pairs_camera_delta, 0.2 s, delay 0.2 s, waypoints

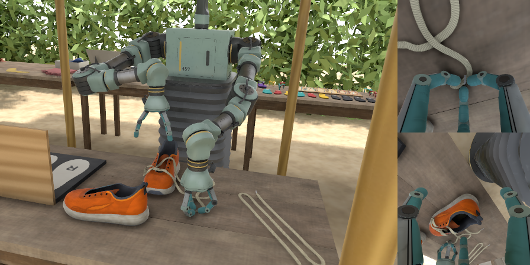R -158 3 1250, 0 97 25, 99 -4 16, 142, tips 0 -82 146, 71 41 146, -71 41 146. L -11 243 983, -4 95 32, 100 6 -5, 15, tips 0 15 132, 14 -8 132, -13 -8 132. Base. Camera 535, 5 -95 -32

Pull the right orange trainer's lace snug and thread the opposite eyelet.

R: position x=+1 y=+0 z=+0 index index_x=+0 index_y=+0 index_z=+0 middle middle_x=+1 middle_y=+0 middle_z=+0 | L: position x=+0 y=+0 z=+0 rotation rx=+0.1 ry=+0.0 rz=+0.0 grip=-2 thumb thumb_x=+0 thumb_y=-1 thumb_z=+0 index index_x=-1 index_y=+0 index_z=+0 middle middle_x=+0 middle_y=+0 middle_z=+0 | base forward=+0 left=+0 turn_left=+0.0
